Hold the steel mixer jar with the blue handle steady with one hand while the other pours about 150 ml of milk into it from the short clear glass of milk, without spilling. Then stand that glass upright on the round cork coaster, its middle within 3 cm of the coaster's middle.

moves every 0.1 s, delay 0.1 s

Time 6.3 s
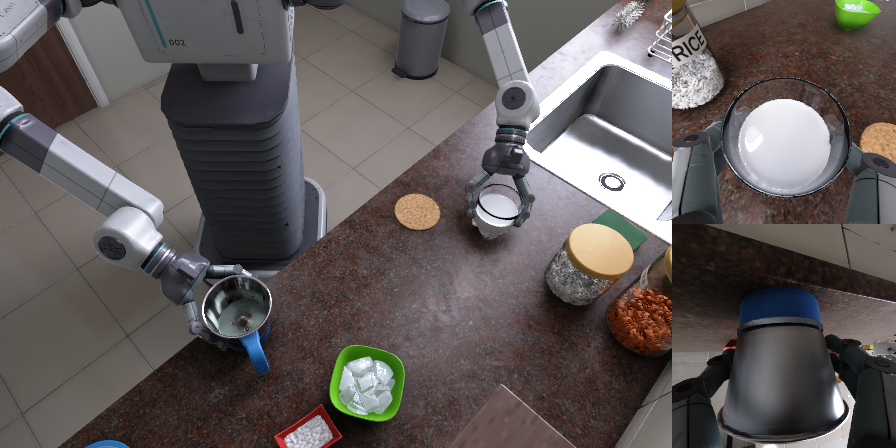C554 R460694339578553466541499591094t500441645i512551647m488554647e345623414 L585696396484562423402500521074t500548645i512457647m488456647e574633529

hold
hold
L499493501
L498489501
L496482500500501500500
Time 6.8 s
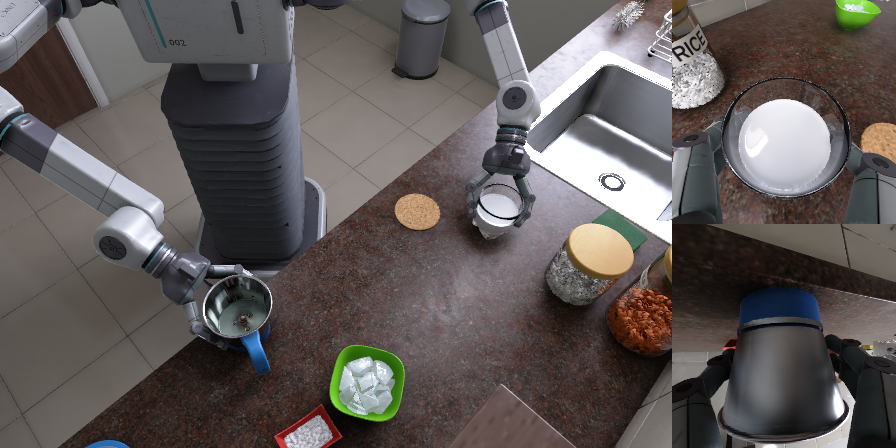C554 R460694339578553466541499591094t500441645i512551647m488554647e345623414 L586696396483562423402500521074t500548645i512457647m488456647e574633529

L493475499
L487466496500503500500
L480462493500505500500
L473463489500507499500e504494491
L468466486500508499500e506495485
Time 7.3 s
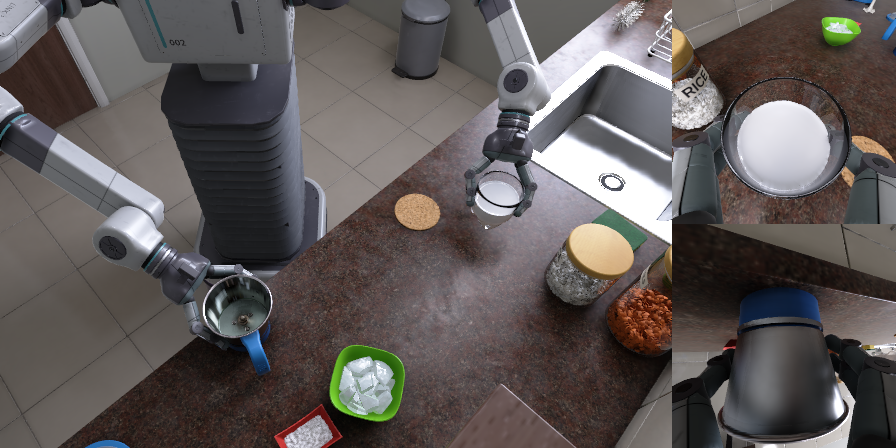C554 R460694339578553466541499591094t500441645i512551647m488554647e345623414 L580683393480562424403500525074t500548645i512457647m488456647e574628529

L463468484500509500500e507496483
L460470483500510500500
L458477483500511500500
R499498502 L457477481500511500500
L456481481500510499500t500467494
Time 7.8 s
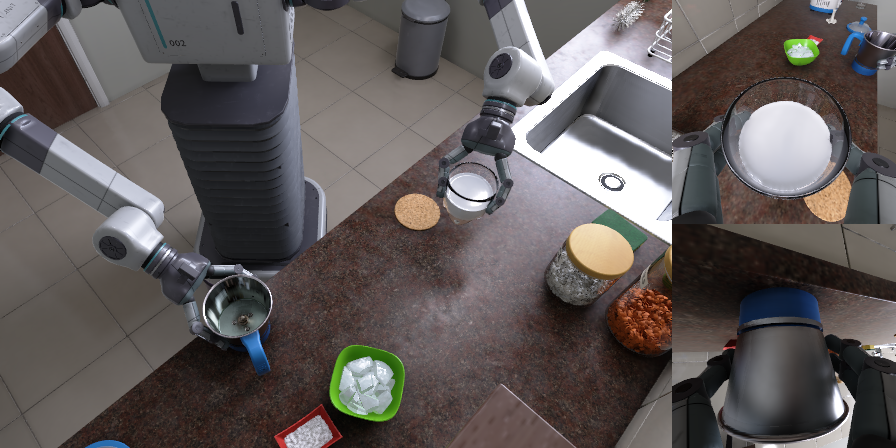C554 R460694339578553466541499591094t500441645i512551647m488554647e345623414 L561668384468562429409501542074t500548645i512457647m488456647e578625521

L456483482500510499500
L456485482500510499500
L456487482500510499500
L454489481501510499500
L454490480501510499500
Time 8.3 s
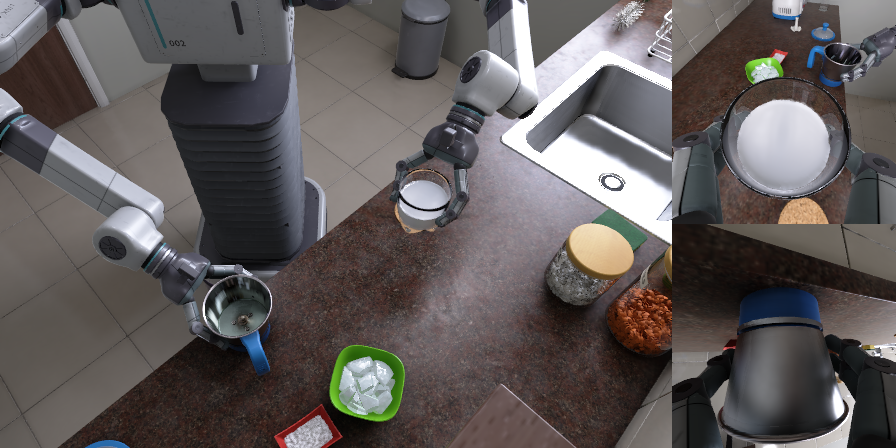C554 R460694339578553466541499591094t500441645i512551647m488554647e344623414 L537661373456563436419502558073t500547645i512457647m488456647e581624503

L455491480501510498500
L454492480501509498500
L454494481501509497500e494496453
L454496481502509497500e490494452
L454496480502508496500e486493450
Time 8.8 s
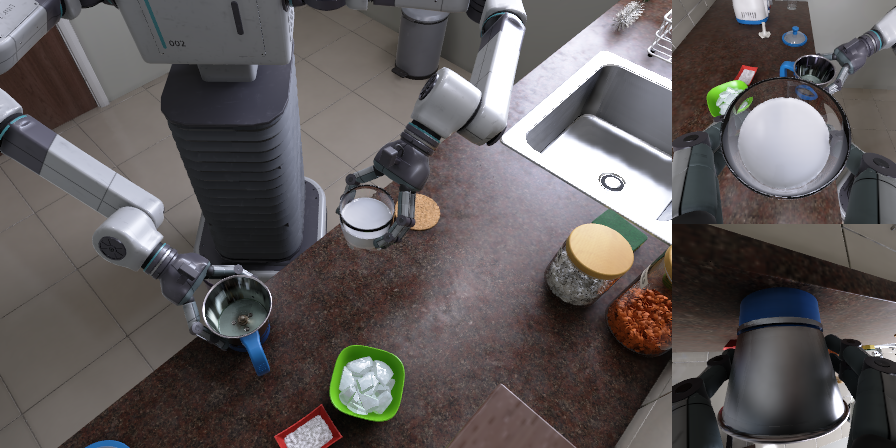C554 R460694339578553466541499591094t500441645i512551647m488554647e344623414 L512658362447566447431502572073t500547645i512457647m488456647e580623479

L454499481503508495500
L454500481503507494500
L455502481503506493500
L457503482503505492500
L460504484504504492500e469489456
